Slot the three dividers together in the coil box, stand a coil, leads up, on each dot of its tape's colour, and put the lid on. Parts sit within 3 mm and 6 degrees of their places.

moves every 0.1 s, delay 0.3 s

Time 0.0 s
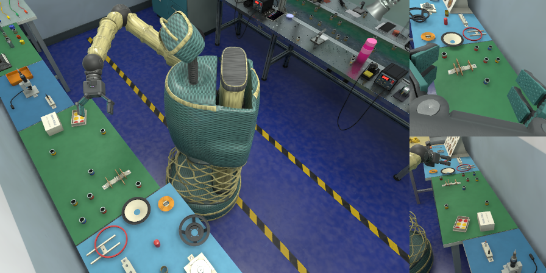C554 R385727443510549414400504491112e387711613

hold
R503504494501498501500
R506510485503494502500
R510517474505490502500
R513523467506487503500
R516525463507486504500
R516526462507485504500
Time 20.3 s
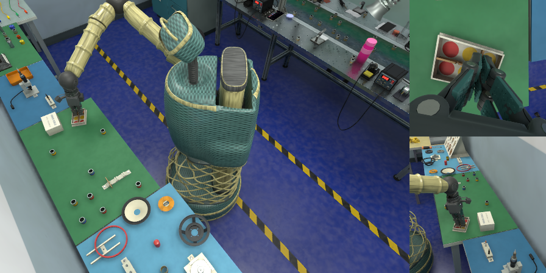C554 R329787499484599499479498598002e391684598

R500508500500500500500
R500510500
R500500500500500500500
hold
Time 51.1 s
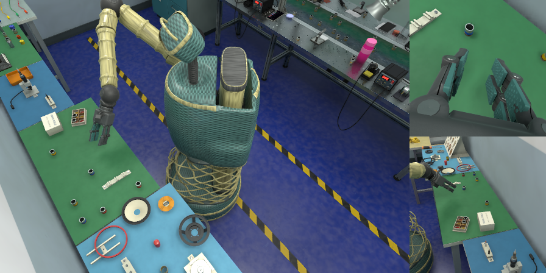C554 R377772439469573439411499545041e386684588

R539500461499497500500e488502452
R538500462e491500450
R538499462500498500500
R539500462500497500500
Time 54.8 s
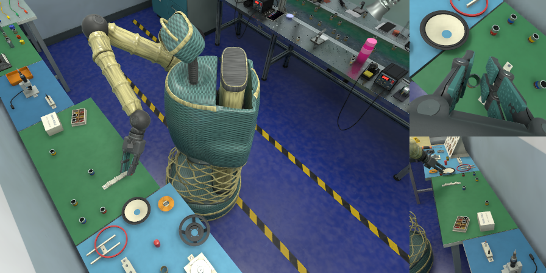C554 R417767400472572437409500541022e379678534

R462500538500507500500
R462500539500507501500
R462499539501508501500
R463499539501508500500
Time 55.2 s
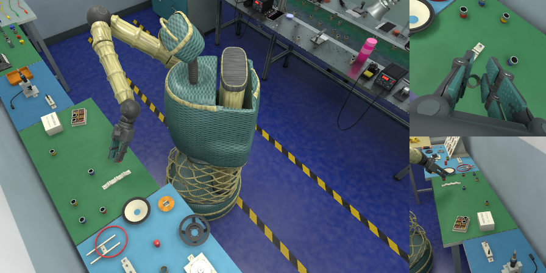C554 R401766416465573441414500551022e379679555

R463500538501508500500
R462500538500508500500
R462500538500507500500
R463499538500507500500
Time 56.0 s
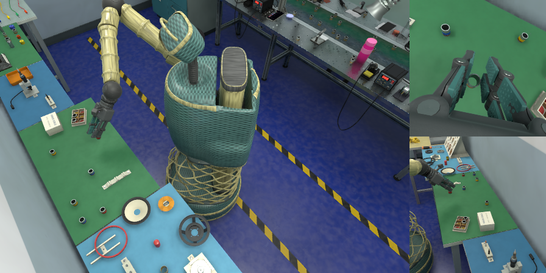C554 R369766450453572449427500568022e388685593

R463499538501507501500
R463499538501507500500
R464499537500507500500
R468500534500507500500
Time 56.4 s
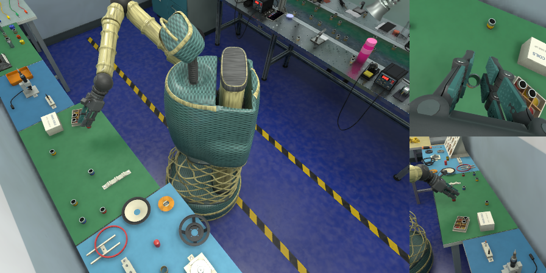C554 R350766469447572456436500577022e397689610

R477505524500505500500e505510514
R487510513501503500500e499511507
R494510505e497508502
R498507501500501501500e497504500
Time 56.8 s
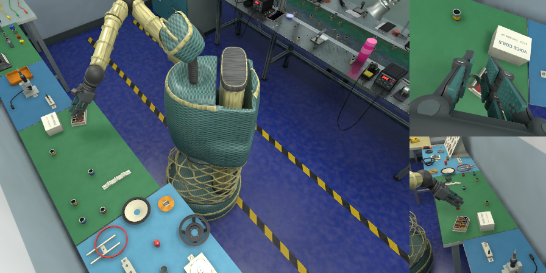C554 R337766483444573460443500582022e401691618

Re499501500
R501500499500500500500
hold
hold
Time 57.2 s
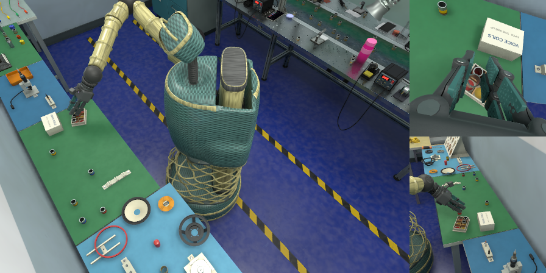C554 R333770487442573462445500584022e401695619

hold
hold
R500511500
R501521500
R500526500
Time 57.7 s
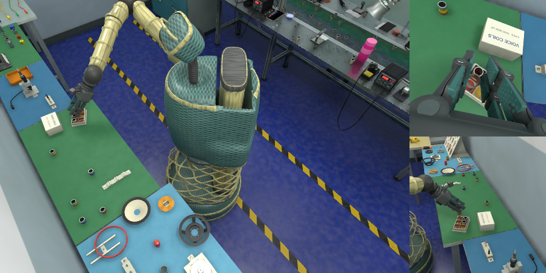C554 R334770487442573462445500584022e401694619

R500524500
R501517499
R501509499500500500510
R500503500500500500507
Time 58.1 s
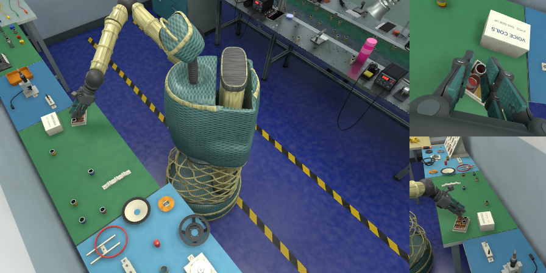C554 R334777487442573462445500584022e398698619

R500501500
hold
hold
hold
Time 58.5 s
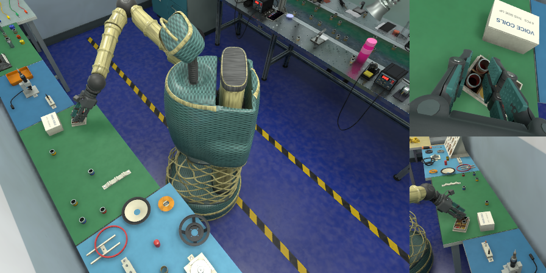C554 R334782487442572462445500584031e396701619

R500489500
R501478498
R502474491500498500500
R504478481500494500512
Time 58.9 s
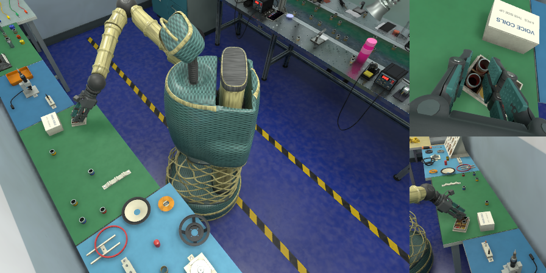C554 R334782487442573462445500584029e396701619

R506487467500490500500e490492483
R509496455500486500500
R511500447499484500500
R512500446499484500500
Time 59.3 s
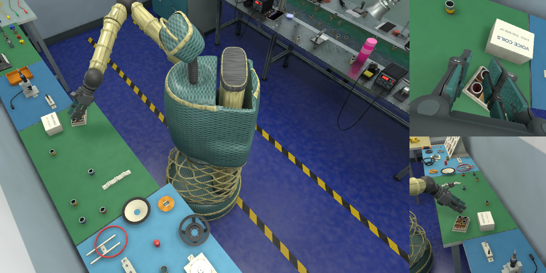C554 R335772481444572459440500580034e398695617

R512500447499484501500
R511500447499484501500
R511500446499483500500e481501463
R512500446499483500500e481503462
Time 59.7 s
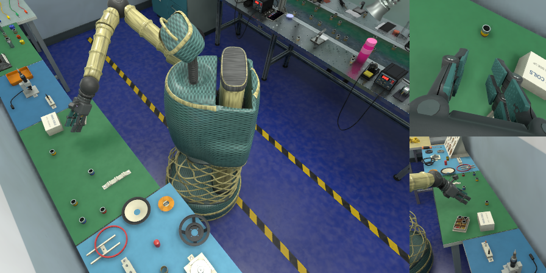C554 R339772459455572447424500565041e390693604

R512501447499484500500e482505462
R511500447499484500500e482507461
R511500447499484500500e481513462
R511500447499484500500e480520463
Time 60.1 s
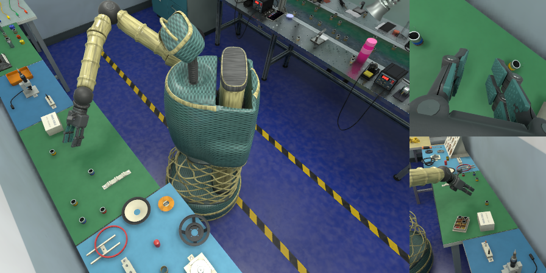C554 R344772436469572438411500545041e381692588

R512500447499483501500e479529463
R512500447499483501500e479535462
R511501447499484500500e481536461
R511501447498484500500
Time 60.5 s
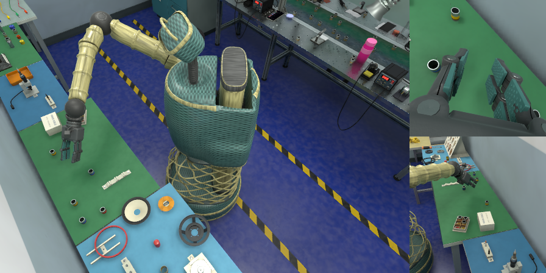C554 R349772414485571431403501522041e373697571

R512500448498484500500
R512500448499484500500
R511501450499485500500
R510502454499487501500
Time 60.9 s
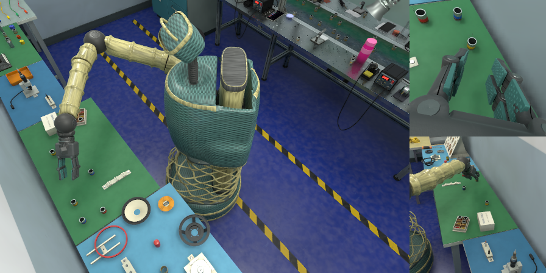C554 R353772391502570429400500498041e364713553

R507507468499491501500
R505511483499495500500
R502509494499498500500
R500503499
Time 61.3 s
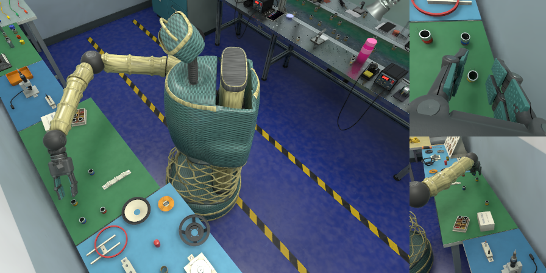C554 R358772370517570430403500477041e361728533

hold
hold
R500508500
R500515500
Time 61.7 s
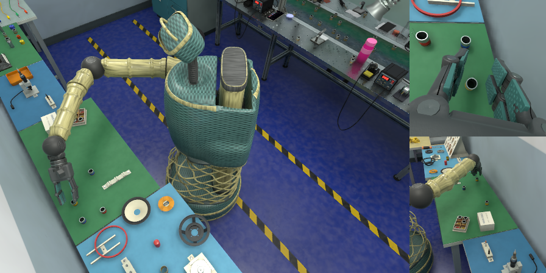C554 R358775368519569430404500474041e360733528

R500518500
R500515501
R500509501
R500503500
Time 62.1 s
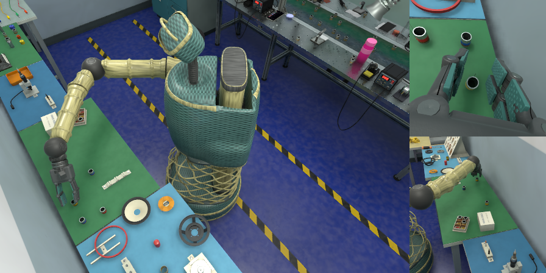C554 R358780367519569430403500474041e360736528

hold
R500500500500500500477
R500500500
hold
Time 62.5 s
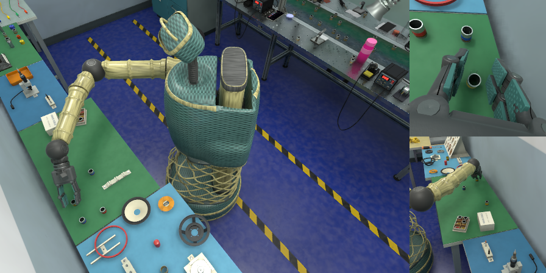C554 R358783368519569430403500474041e360737528

hold
R500497500
R500487500
R500475502
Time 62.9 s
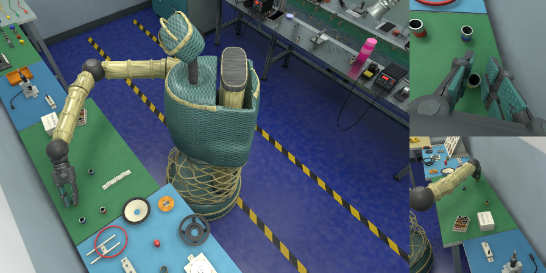C554 R358783368519569430403500474022e360737528

R498465510500502500500
R494463521500504500500e502471522
R490473536500506500500
R487488547500508500500
